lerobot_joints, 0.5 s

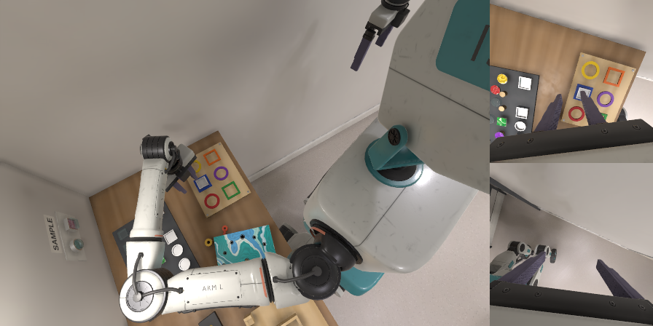R joints 14 108 7 119 -64 100 -150, 308 -404 224, 0 0 -100, 0 -100 0, 128. L joints 90 55 -88 101 -89 92 -126, 469 285 78, 0 0 -100, 14 -99 0, 46. Torso joints 316. Base. Camera 122 301 835, 32 -24 -92, -71 -70 -6
{"right_j1.pos": 14.4, "right_j2.pos": 108.1, "right_j3.pos": 7.4, "right_j4.pos": 118.7, "right_j5.pos": -63.5, "right_j6.pos": 100.2, "right_j7.pos": -150.1, "right_grip.pos": 100, "left_j1.pos": 90.5, "left_j2.pos": 55.3, "left_j3.pos": -87.6, "left_j4.pos": 100.6, "left_j5.pos": -89.3, "left_j6.pos": 92.5, "left_j7.pos": -126.5, "left_grip.pos": 36, "t1.pos": 315.6, "forward.pos": 0.0, "left.pos": 0.0, "turn_left.pos": 0.0}

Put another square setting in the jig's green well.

{"right_j1.pos": 14.4, "right_j2.pos": 108.1, "right_j3.pos": 7.4, "right_j4.pos": 118.7, "right_j5.pos": -63.5, "right_j6.pos": 100.1, "right_j7.pos": -150.1, "right_grip.pos": 100, "left_j1.pos": 89.9, "left_j2.pos": 62.0, "left_j3.pos": -86.2, "left_j4.pos": 91.1, "left_j5.pos": -90.0, "left_j6.pos": 93.3, "left_j7.pos": -101.2, "left_grip.pos": 36, "t1.pos": 315.6, "forward.pos": 0.0, "left.pos": 0.0, "turn_left.pos": 0.0}
